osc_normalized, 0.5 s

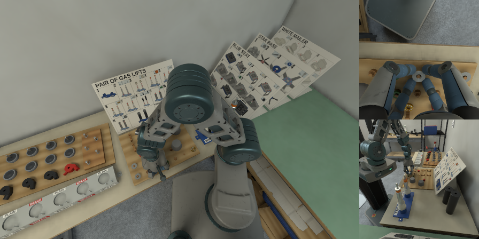R 230 280 28, 0 1 -100, 25 97 1, 25, tips 0 -22 158, 21 0 158, 0 22 159, -23 0 159. Base. Head 1 57. Camera 10 164 789, 55 1 -84, 2 -100 0

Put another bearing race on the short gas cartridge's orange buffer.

[0.000, 0.000, 0.000, 0.000, 0.000, 0.000, 0.90, 0.000, 0.039, -0.012, -0.038, 0.000, -0.021, 0.000, -0.020, -0.016, 0.039, 0.000, -0.021, 0.000, 0.000, 0.000, 0.000, 0.000]
